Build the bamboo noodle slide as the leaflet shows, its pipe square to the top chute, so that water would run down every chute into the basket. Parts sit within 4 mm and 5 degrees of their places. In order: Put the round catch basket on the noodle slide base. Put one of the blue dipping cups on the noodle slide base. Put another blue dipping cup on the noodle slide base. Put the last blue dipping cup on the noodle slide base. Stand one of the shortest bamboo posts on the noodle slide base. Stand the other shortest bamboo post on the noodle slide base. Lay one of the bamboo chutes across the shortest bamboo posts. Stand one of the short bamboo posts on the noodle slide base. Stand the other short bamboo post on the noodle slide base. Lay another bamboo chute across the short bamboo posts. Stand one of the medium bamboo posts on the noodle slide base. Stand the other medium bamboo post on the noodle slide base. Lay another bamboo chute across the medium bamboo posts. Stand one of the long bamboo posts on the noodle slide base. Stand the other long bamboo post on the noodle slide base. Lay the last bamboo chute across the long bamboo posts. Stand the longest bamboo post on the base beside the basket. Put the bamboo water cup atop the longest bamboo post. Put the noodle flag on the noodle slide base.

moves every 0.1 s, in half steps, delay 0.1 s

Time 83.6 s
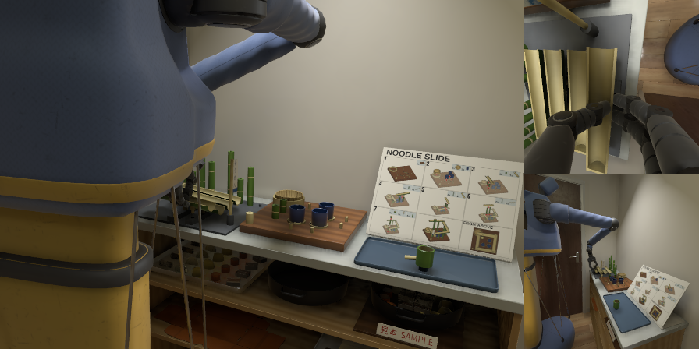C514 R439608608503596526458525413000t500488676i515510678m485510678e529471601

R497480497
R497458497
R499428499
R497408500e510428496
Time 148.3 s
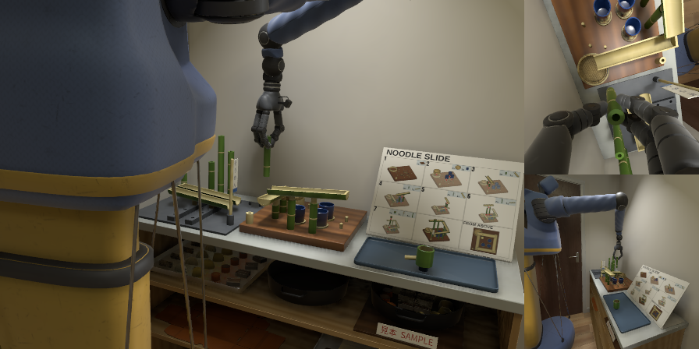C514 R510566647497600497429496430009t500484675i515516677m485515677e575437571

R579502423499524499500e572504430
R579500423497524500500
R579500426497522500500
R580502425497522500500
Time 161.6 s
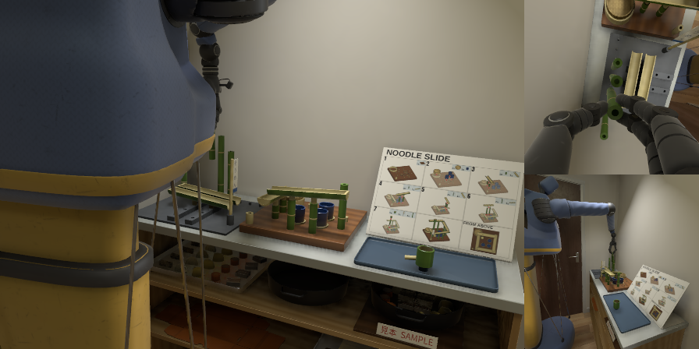C514 R453550682504600495470496405009t500485676i515516677m485516677e511429602

R500388497e477416480
R513394490e494426477
R530404479t500519491i500485494m500483493e520440474
R558442462499502501500e558464473
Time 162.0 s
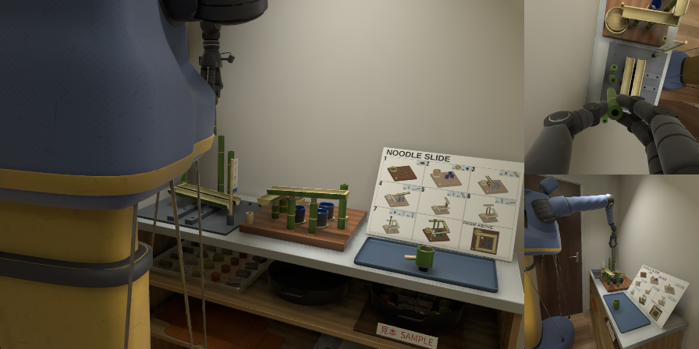C514 R456528680505600495470497405009t500484676i515516677m485516677e513411596

R580484450e582486471
R592518444497502500500
R589530444
R585536446500502500500
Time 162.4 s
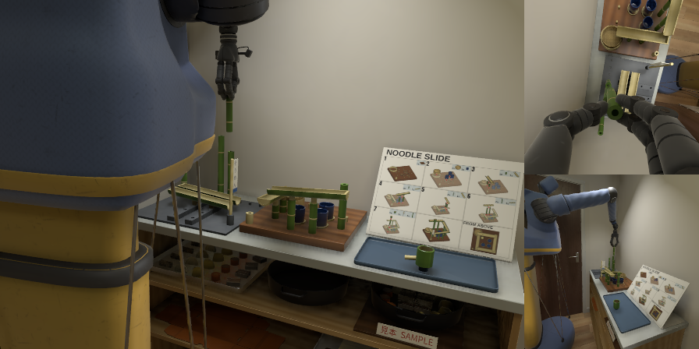C514 R475530669504600494469496405009t500484676i515516677m485516677e533410589

R582536446500502500500
R583536444e582516466
R586536444499502501500e579516463
R586534444499504501500
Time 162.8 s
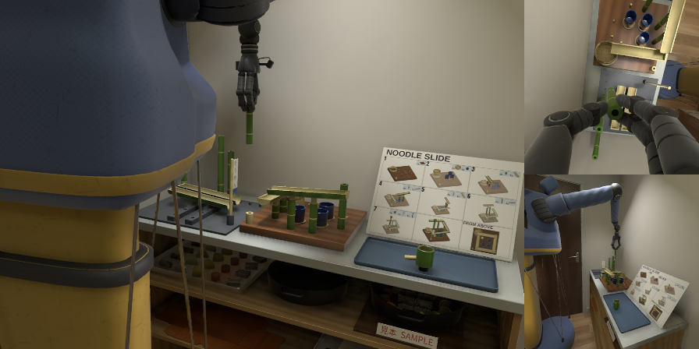C514 R493538658503600495468496405009t500484676i515516677m485516677e553412580

R586536444
R586536444e579536457
R585536446499502499500
R585536446
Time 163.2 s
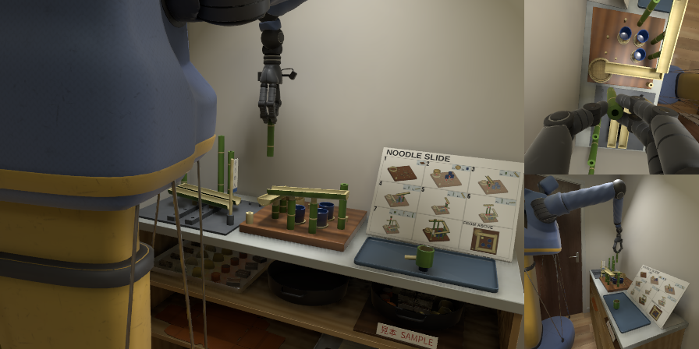C514 R512546646503600494466495406009t500484676i515516677m485516677e570418570

R587536446500502500500
R586534444
R586534444500502500500e563526445
R585536446e558522445
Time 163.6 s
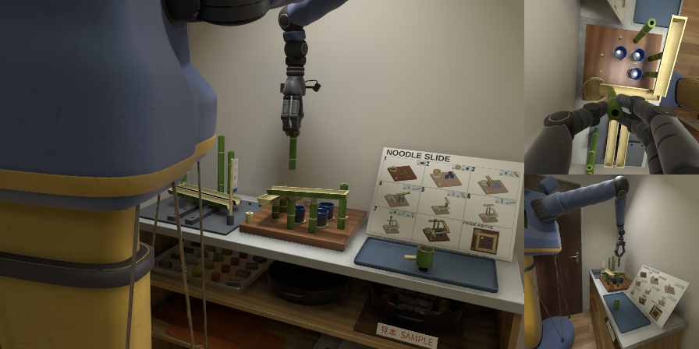C514 R532555635502600494465495406009t500484676i515516677m485516677e585423557

R586536447500502500500e555522442
R586536444
R585534446500502500500
R587534446500504500500e555546436
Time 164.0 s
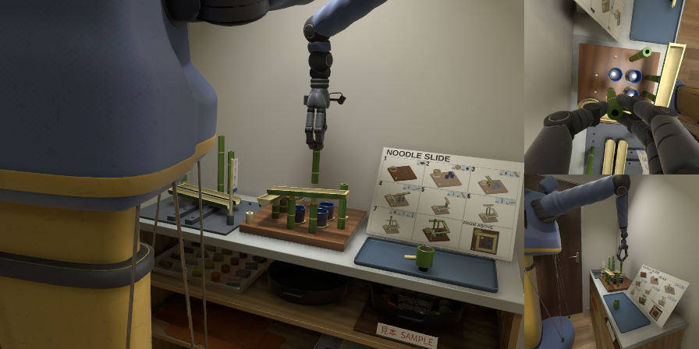C514 R551563623502600494464495407009t500484676i515516677m485516677e597428543

R585538446t500518492e549546439
R573546452e545554443
R558550462e538562453
R534548477499502499500
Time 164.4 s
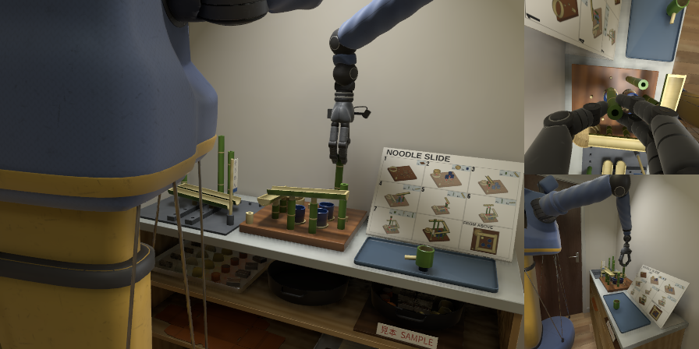C514 R567573614501600494463495407009t500484676i515516677m485516677e607439530

R510540493
R497528500
R493516499
R496506496
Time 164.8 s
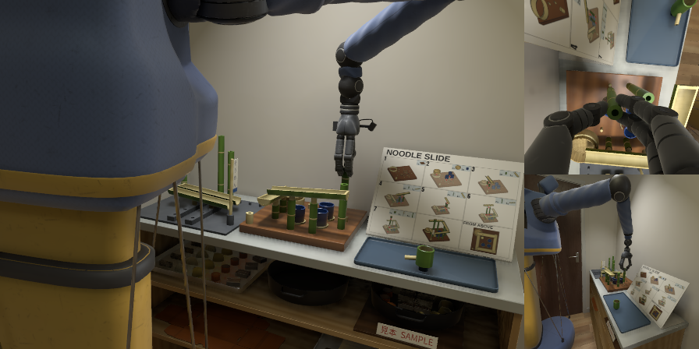C514 R569580613502600493462494408009t500484676i515516677m485516677e608443531

R497502497
hold
hold
hold
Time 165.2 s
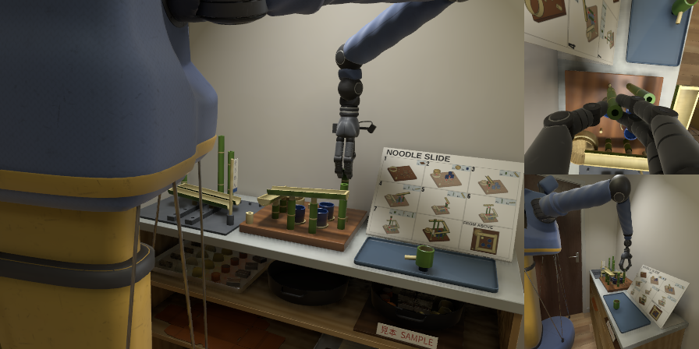C514 R569581613502600493462495408009t500484676i515516677m485516677e608444531

hold
hold
hold
R497496500
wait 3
R504500496
R511502494
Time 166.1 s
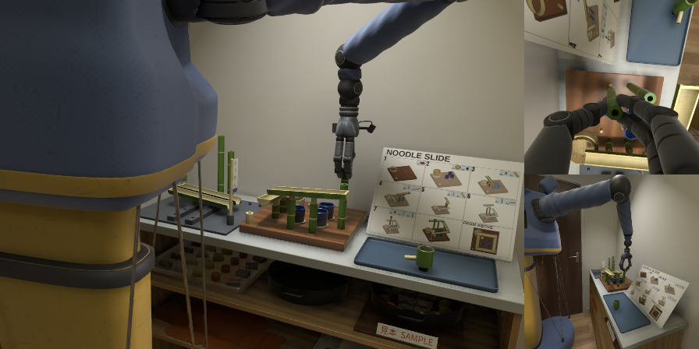C514 R569581613502600493462495408009t500484676i515516677m485516677e608444531

R513504496
R510504496
R507502496
R503500497
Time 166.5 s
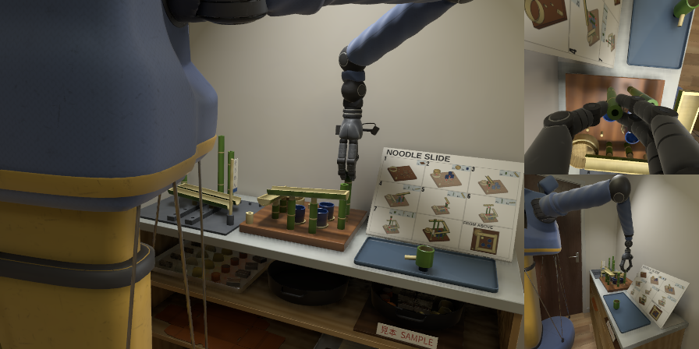C514 R572583612502600493462495408009t500484676i515516677m485516677e609445530

R499500499
R499504499e503520500
R497506497e507526493
R497508497e507526493
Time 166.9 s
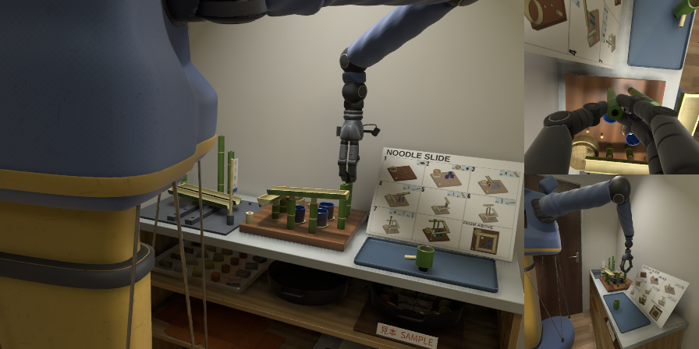C514 R572584612501600494462495408009t500484676i515516677m485516677e609447529

R497510497e503522500
R497512500
R497516500
R496516499
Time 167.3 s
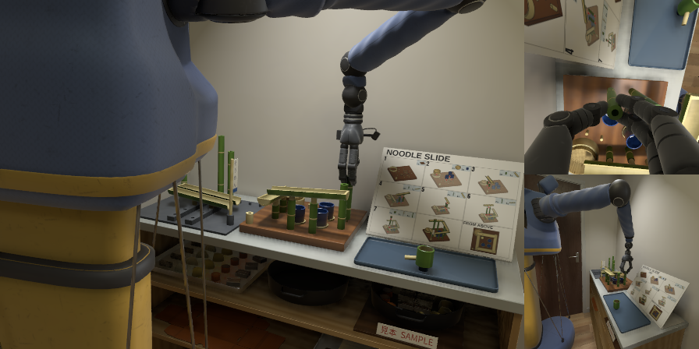C514 R572587612502600493462494408009t500484676i515516677m485516677e609450530

hold
R499500499
Rt500517492i500486494m500482492
hold
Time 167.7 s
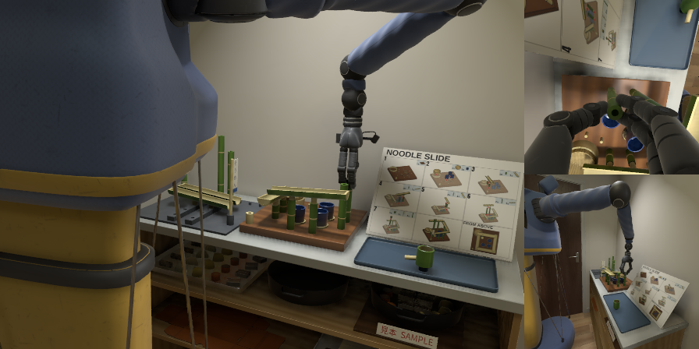C514 R572589612502600493462495408009t500484676i515516677m485516677e609451530

Rt500513495i500489496m500486495
Rt500505499i500496499m500495499
Rt500499500i500501500m500501500
Rt500498500i500502500m500502500
Rt500497499i500503499m500503499
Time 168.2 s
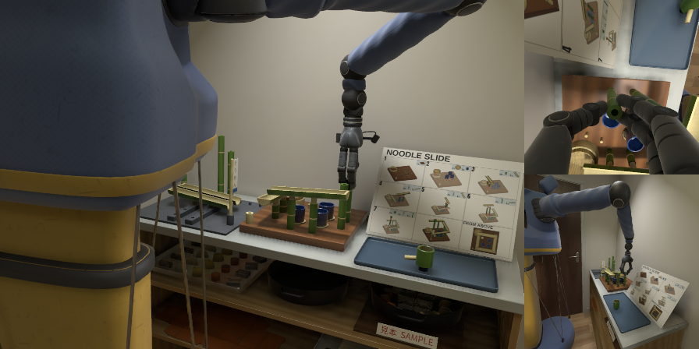C514 R572589612502600494462495408013t500482676i515517678m485518678e609451530

Rt500497500i500504500m500504500
Rt500493500i500507500m500507500
Ri500505501m500505501
hold
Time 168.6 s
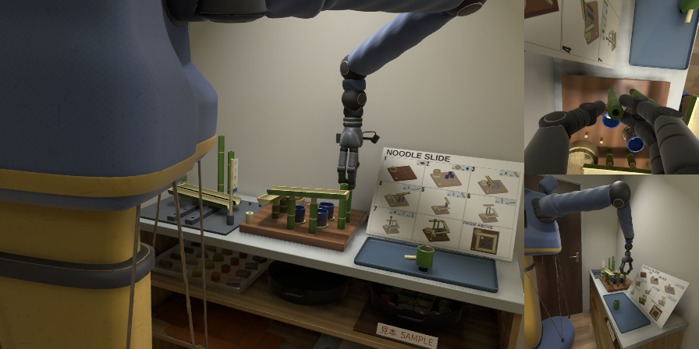C514 R572589612502600494462495408025t500476676i515523678m485524678e609451530

hold
R497494497
R497478497
R496458499
R482434501501500501500
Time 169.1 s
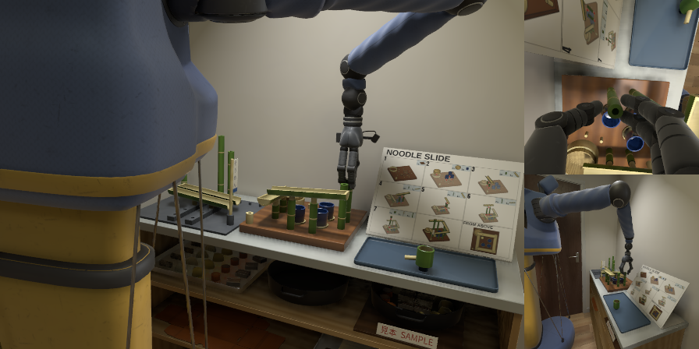C514 R572586612502600494462495408027t500474676i515524678m485525678e610450529

R463420506503500500500t500503500i500496500m500495500e497464497
R434432510504500499500t500504500i500495500
R405454516506500500500t500504500m500495500
R388474519508500500500i500498499m500498499
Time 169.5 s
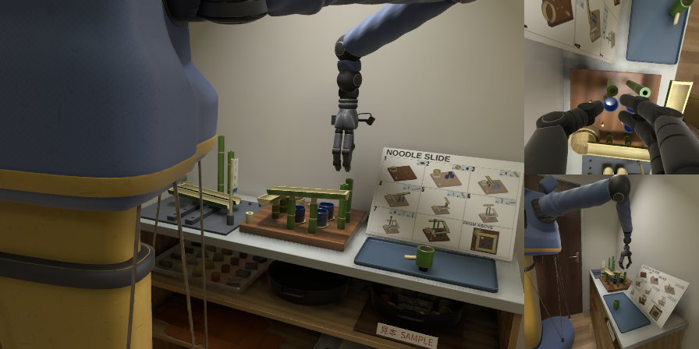C514 R562573614502600497462498408021t500477676i515520678m485521678e608444531

R387484520508502500500t500507498i500494498m500493498e472498551
R387488517508502500500t500501500i500498500m500498500e466496557
R387486520508502500500t500505498i500496499m500495499e466496557
R387486517508500500500t500498501i500503501m500503501e463498557
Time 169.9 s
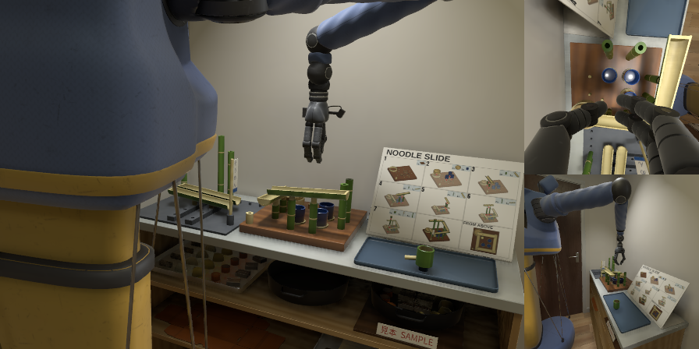C514 R539570619503600503461504408012t500481675i515517677m485516677e601442543

R386486519510500501500e459498558
R386486519510502501500i500503501e454498561
R386486519508502500500e451498564
R388486519508500500500e444500565
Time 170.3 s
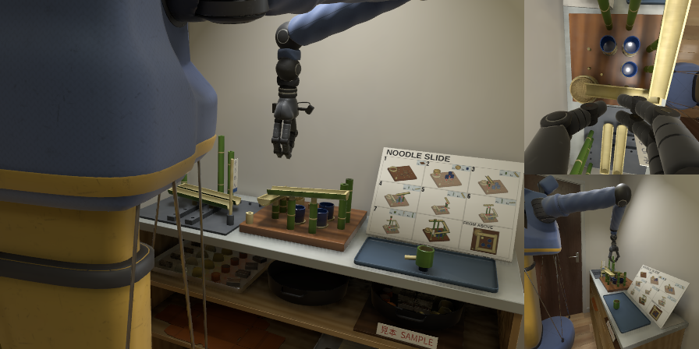C514 R515567623503599510460510409016t500480676i515519678m485518678e590440557

R387486520510500501500e444502562
R386486519510500501500e435500565
R388488519508502500500e434496564
R388488519508502500500e430500563
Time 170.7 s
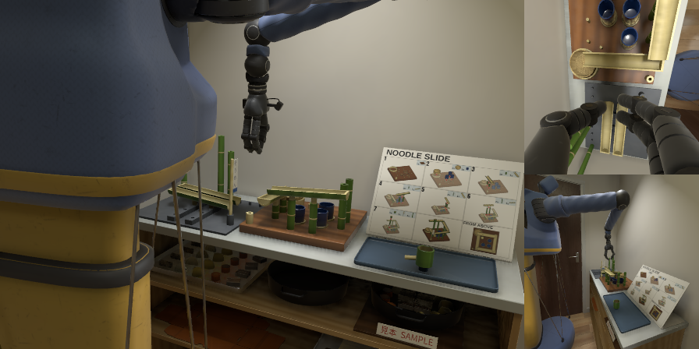C514 R491565628503599516460516410016t500480676i515519678m485519678e575439572

R386488519508500500500e425500561
R388490519508500500500e422502558
R388496519508500500500e418504557
R400518516508502500500
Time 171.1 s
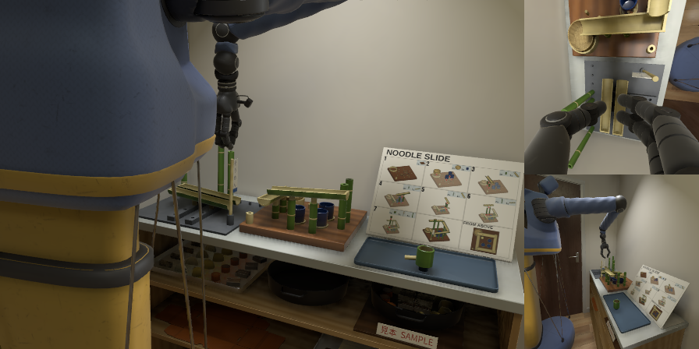C514 R467563633503598522459521411016t500480676i515519678m485519678e557438586

R415544512508502500500
R445570507506500500500
R472588503e472566523
R492594500e486570514
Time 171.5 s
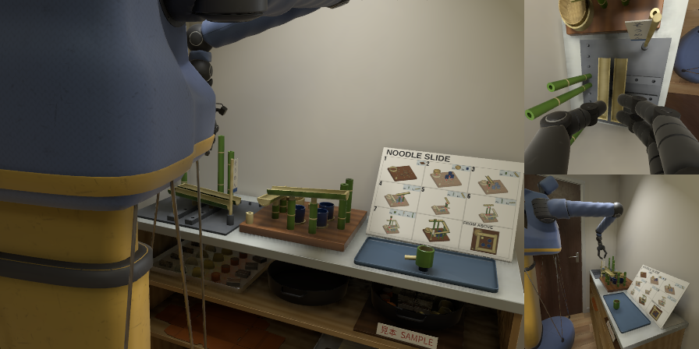C514 R452574636504597526458525413016t500480676i515519678m485519678e544449594

R497592497e494572509
R500592497e497570506
R500588497
R499572499
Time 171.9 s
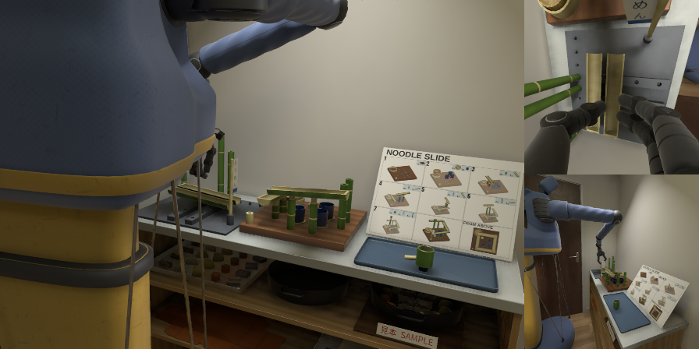C514 R451595636504597526458525413016t500480676i515519678m485519678e542463596

R497550497
R497530497
R499516496
R499508499
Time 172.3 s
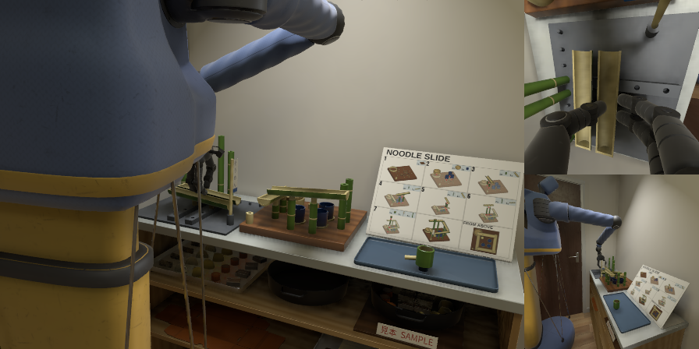C514 R451605636504596526458525413016t500480676i515519678m485519678e541469596

R499504499
hold
hold
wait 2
R499500499
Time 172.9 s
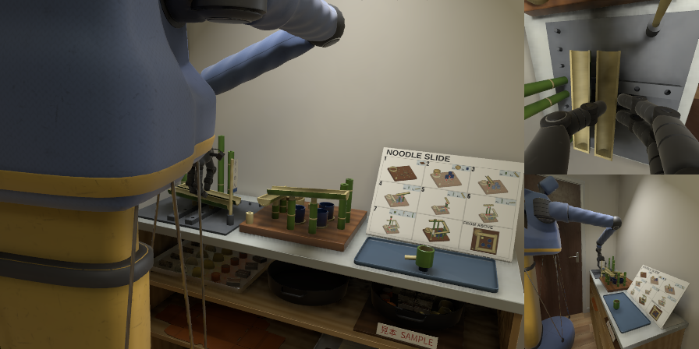C514 R451606636503596526458525413016t500480676i515519678m485519678e541470596

hold
hold
hold
R499508496
R497518494
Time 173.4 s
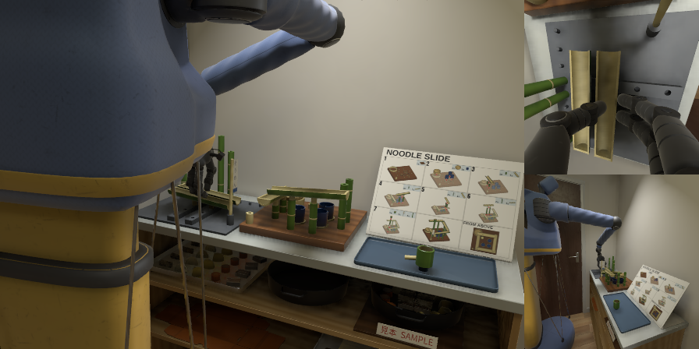C514 R451607636503596526458525413016t500480676i515519678m485519678e541470596

R497528497e497520500
R499532499e497520500
R499526499
R497516497
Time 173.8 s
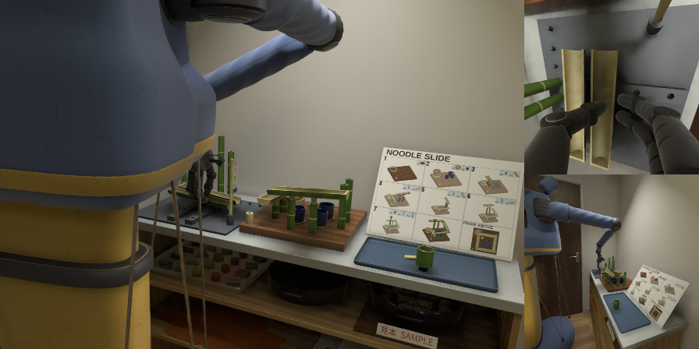C514 R451613635503596526458525413016t500480676i515519678m485519678e540474596

R497506497
hold
hold
Rt500503500i500496500m500496500
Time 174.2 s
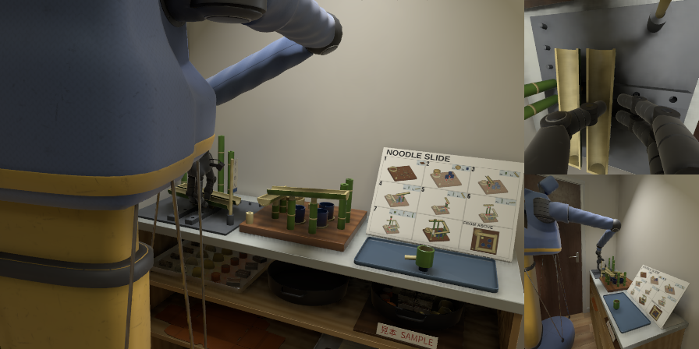C514 R451615635503596526458525413016t500480676i515519678m485519678e540475596

Rt500504500m500495500
Ri500495500m500495500
Rt500504500i500495500m500495500
Rt500504500i500495500m500495500
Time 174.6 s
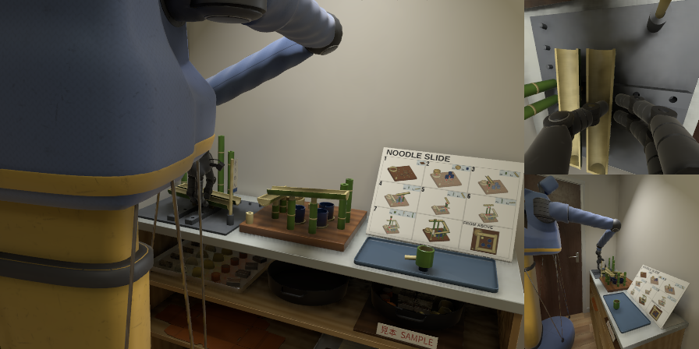C514 R451615635503596526458525413007t500484676i515514678m485513678e540475596

Rt500504500i500495500m500495500
Rt500504500i500495500m500495500
Rt500502499i500498499m500498499
Rt500507497i500495497m500495497
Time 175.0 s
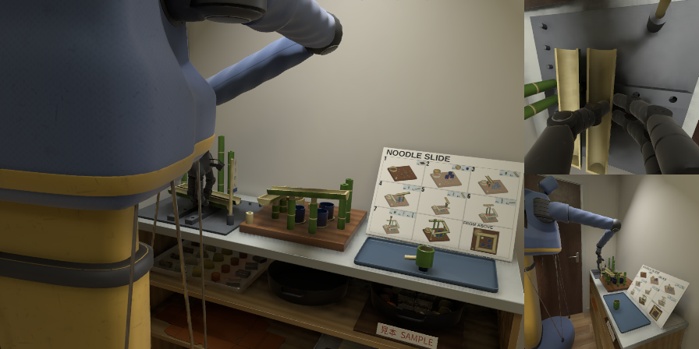C514 R451615635503596526458525413001t500486677i515511679m485510679e540475596

Rt500512494i500491495m500491495
Rt500514493i500490495m500489495
R499490499t500513494i500490496
R499480499
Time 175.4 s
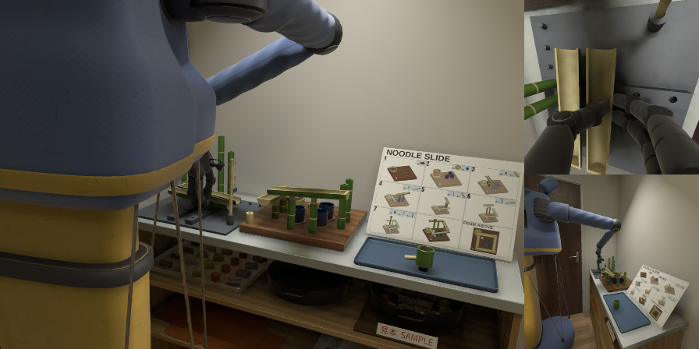C514 R451615635503596526458525413000t500488676i515510677m485510678e540475596

R497474500
R496474499
R497474497
R499476499
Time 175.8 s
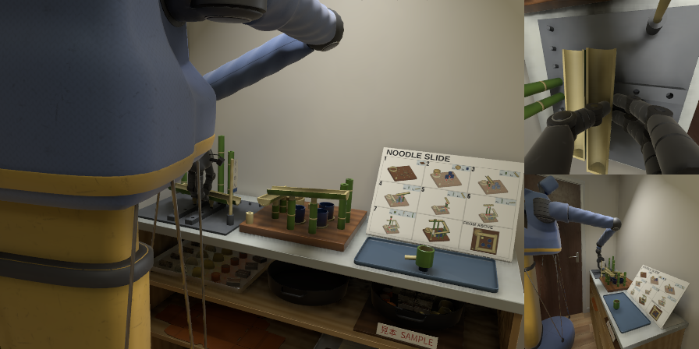C514 R451610635503596526458525413000t500488676i515510677m485510678e541472596

R499484499
hold
hold
R497498500
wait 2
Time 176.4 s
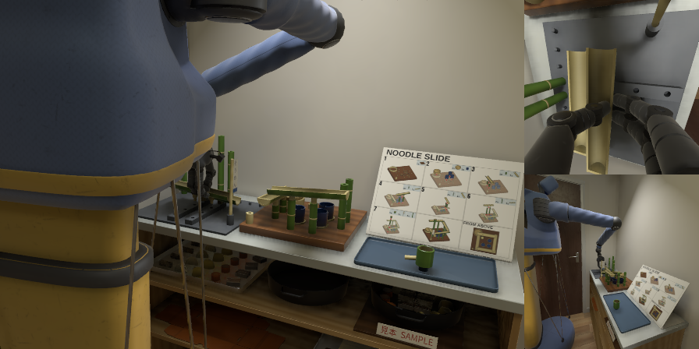C514 R451608635503596526458525413000t500488676i515510677m485510678e541471596

R497480497
R497460497
R497432500e507452499
R499412499
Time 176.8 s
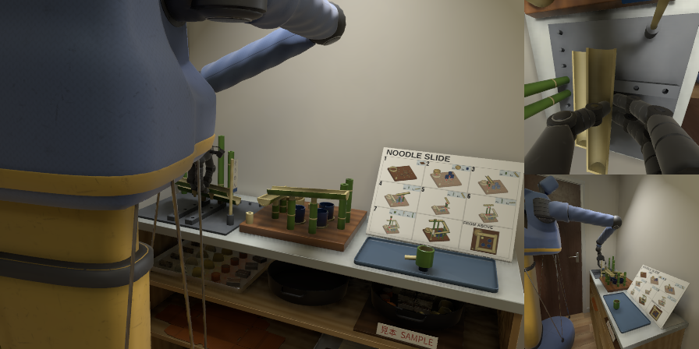C514 R451600635503596526459525413000t500488676i515510677m485510678e542465596

R497396500
R497392497500502500500
R506390497500504500500e516426487
R516396493500508500500e521424482
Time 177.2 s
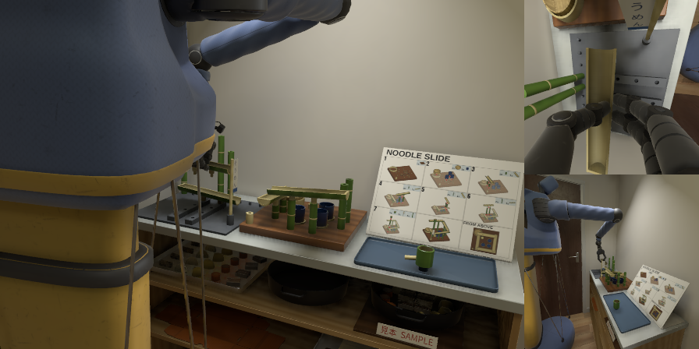C514 R452578635503596527457526413000t500488676i515510677m485510678e545450594

R540410486500516500500
R565430477499526499500e548450466
R583458473499534499500e545438463
R589484470499538501500e547452462
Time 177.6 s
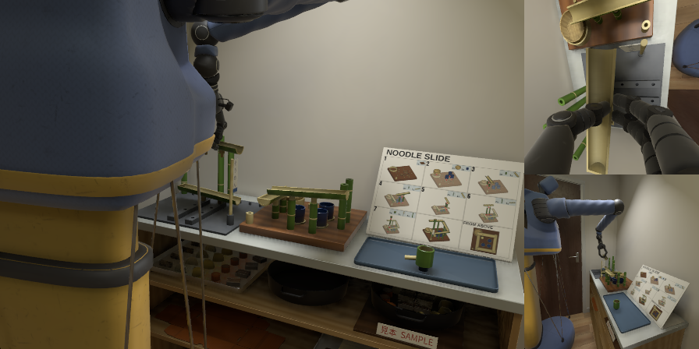C514 R465564631508596526443525422000t500488676i515510677m485510678e554436587

R590496469499538501500e558478459
R593498468499538499500
R592500470499536499500
R592500470499538499500
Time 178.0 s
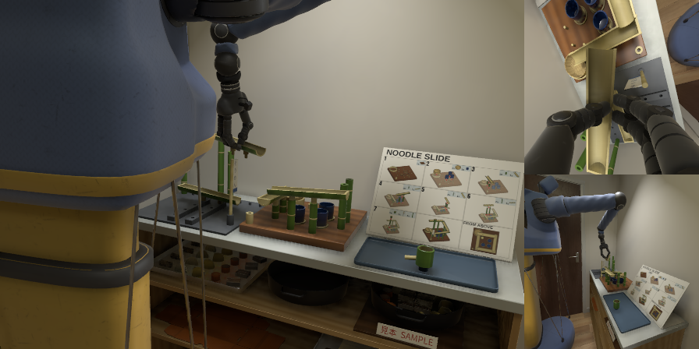C514 R485563625514597522423525441000t500488676i515510677m485510678e566433578

R590500469499538499500e561502453
R590498469500538500500e559500449
R592498470500536500500e565508443
R593498468500538500500e565512440
